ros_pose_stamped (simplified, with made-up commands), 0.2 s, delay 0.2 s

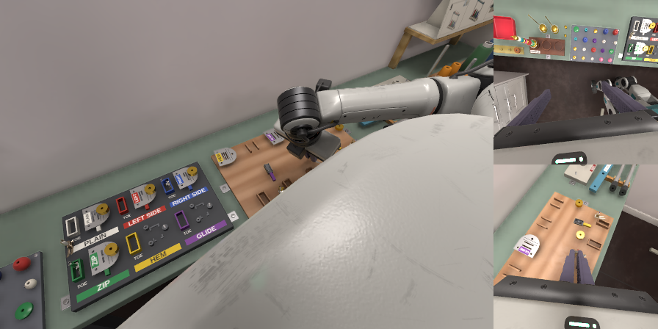R 308 -443 39, 5 -50 -86, -100 -10 0, 7. L 357 421 304, 0 0 -100, 0 -100 0, 128. Base. Head -42 52. Camera 126 -50 511, 46 -41 -79, -67 -74 0
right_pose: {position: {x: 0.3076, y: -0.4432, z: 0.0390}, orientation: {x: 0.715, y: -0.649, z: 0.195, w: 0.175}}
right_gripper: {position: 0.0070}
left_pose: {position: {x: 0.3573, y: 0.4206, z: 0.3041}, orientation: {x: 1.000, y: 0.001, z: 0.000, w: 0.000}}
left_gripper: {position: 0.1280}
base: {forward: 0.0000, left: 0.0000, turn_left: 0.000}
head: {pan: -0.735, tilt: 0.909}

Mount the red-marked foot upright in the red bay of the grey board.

right_pose: {position: {x: 0.3076, y: -0.4418, z: 0.0407}, orientation: {x: 0.699, y: -0.634, z: 0.245, w: 0.222}}
right_gripper: {position: 0.0048}
left_pose: {position: {x: 0.3571, y: 0.4207, z: 0.3041}, orientation: {x: 1.000, y: 0.001, z: 0.001, w: 0.000}}
